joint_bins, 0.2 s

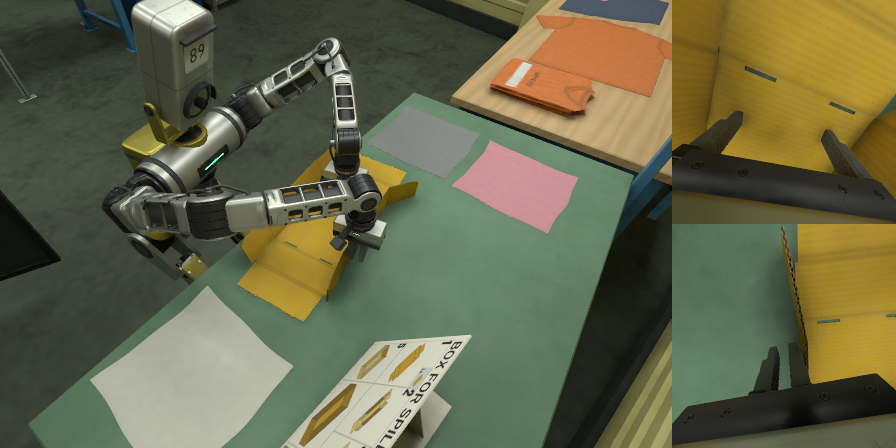R joints 115 4 -116 55 -56 87 -50, 542 -36 877, 0 0 -100, -100 -8 0, 14. L joints 127 34 -124 106 -63 73 -26, 420 149 835, 0 0 -100, 99 10 0, 109. Torso joints 218. Base. Camera 729 -552 1622, -28 59 -76, 89 45 2

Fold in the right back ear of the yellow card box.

128 128 128 128 128 128 128 32 128 128 128 128 128 128 128 255 128 128 128 128
